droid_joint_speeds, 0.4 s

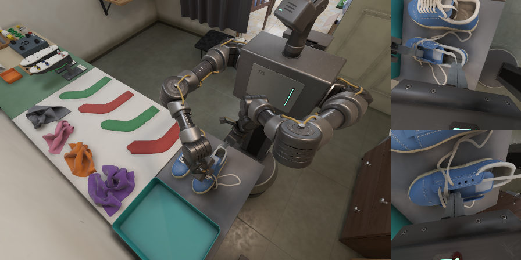R joints 95 4 -111 78 -69 28 70, 502 -40 85, -30 11 -95, -95 -8 30, 0. L joints 106 -8 -104 129 -70 -18 138, 360 -49 140, 27 -24 -93, -96 -8 -26, 0. Torso joints 718. Base. Camera 767 148 920, -41 -39 -83, -65 76 -4

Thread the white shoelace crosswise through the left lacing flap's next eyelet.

[0.08, 0.12, 0.04, 0.13, -0.01, -0.02, -0.04, 1.00, 0.00, 0.00, 0.00, 0.00, 0.00, 0.00, 0.00, 1.00, 0.000, 0.000, 0.000, 0.000]
